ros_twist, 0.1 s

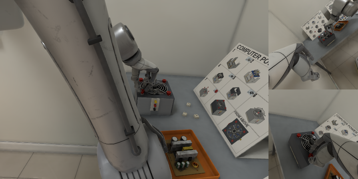R 475 -128 113, 4 -2 -100, 95 -31 4, 11, tips 16 34 134, 26 63 136, 7 60 133, -11 46 60. L 497 256 272, 0 0 -100, -56 83 0, 31, tips 13 -18 134, 16 -84 136, 7 -47 80, -11 -43 71. Base. Camera -1 -447 438, 69 52 -50, 63 -77 7

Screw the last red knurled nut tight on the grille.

right_twist: {linear: {x: 0.000, y: 0.000, z: 0.000}, angular: {x: 0.00, y: -0.04, z: 2.01}}
right_gripper: {position: 0.011}
right_thumb: {thumb_x: 0.000, thumb_y: 0.000, thumb_z: 0.000}
right_index: {index_x: 0.000, index_y: 0.000, index_z: 0.000}
right_middle: {middle_x: 0.000, middle_y: 0.000, middle_z: 0.000}
right_ring: {ring_x: 0.000, ring_y: 0.000, ring_z: 0.000}
left_twist: {linear: {x: 0.000, y: 0.000, z: 0.000}, angular: {x: 0.00, y: 0.00, z: 0.00}}
left_gripper: {position: 0.031}
left_thumb: {thumb_x: 0.000, thumb_y: 0.000, thumb_z: 0.000}
left_index: {index_x: 0.000, index_y: 0.000, index_z: 0.000}
left_middle: {middle_x: 0.000, middle_y: 0.000, middle_z: 0.000}
left_ring: {ring_x: 0.000, ring_y: 0.000, ring_z: 0.000}
cmd_vel: {linear: {x: 0.000, y: 0.000}, angular: {z: 0.00}}
